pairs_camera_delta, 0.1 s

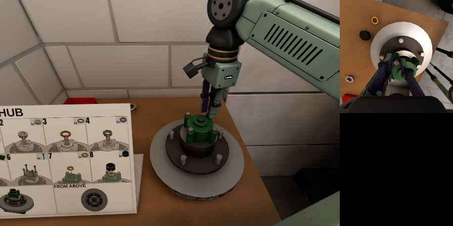R 115 -11 446, 0 76 65, 25 63 -74, 19. Base. Camera 490, 0 -76 -65

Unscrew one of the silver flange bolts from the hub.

position x=+0 y=+0 z=+0 rotation rx=+0.0 ry=+20.1 rz=+17.4 | base forward=+0 left=+0 turn_left=+0.0
